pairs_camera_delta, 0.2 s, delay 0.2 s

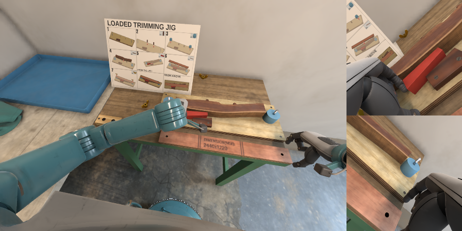R 412 127 463, 0 58 82, 17 -80 57, 44, tips 15 6 124, 15 87 125, 6 44 74. L 32 14 545, 4 52 85, -14 85 -51, 23, tips 15 -21 124, 15 -73 125, 6 -43 74. Base. Camera 489, 0 -58 -82

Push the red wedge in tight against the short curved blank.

R: position x=+0 y=+0 z=+0 grip=+1 thumb thumb_x=+0 thumb_y=+0 thumb_z=+0 index index_x=+0 index_y=+0 index_z=+0 middle middle_x=+1 middle_y=+0 middle_z=+0 | L: position x=+28 y=-3 z=+2 rotation rx=+0.1 ry=+0.1 rz=-0.2 grip=-1 thumb thumb_x=+0 thumb_y=+0 thumb_z=+0 index index_x=+0 index_y=+0 index_z=+0 middle middle_x=+0 middle_y=+0 middle_z=+0 | base forward=+0 left=+0 turn_left=+0.0
